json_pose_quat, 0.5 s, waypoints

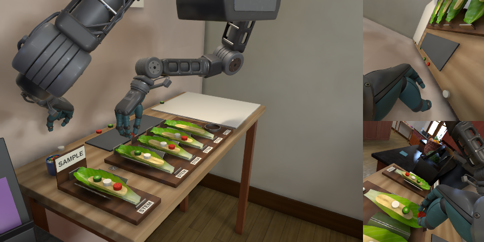R 221 179 100, 0 1 -100, -3 100 1, 14, tips 15 31 125, 23 59 126, 6 61 125, -10 41 59. L 466 296 94, 49 7 -87, -14 99 0, 21, tips 15 -21 125, 15 -72 126, 7 -44 74, -10 -40 66. Base. Camera -430 745 479, 57 -73 -37, -78 -62 2
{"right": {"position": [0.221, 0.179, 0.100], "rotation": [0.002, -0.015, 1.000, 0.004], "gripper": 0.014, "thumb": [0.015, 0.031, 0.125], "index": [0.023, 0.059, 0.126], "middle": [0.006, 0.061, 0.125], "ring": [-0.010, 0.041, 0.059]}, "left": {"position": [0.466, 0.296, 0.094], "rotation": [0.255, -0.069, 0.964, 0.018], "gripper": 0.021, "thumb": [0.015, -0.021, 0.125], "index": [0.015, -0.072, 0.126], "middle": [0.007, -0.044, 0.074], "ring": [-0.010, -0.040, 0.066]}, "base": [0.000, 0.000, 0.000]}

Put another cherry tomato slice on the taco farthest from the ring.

{"right": {"position": [0.125, 0.177, 0.099], "rotation": [0.003, 0.054, 0.999, 0.004], "gripper": 0.000, "thumb": [0.016, 0.038, 0.123], "index": [0.023, 0.054, 0.125], "middle": [0.006, 0.058, 0.124]}, "left": {"position": [0.466, 0.296, 0.095], "rotation": [0.256, -0.069, 0.964, 0.019], "gripper": 0.022, "middle": [0.007, -0.044, 0.073]}}
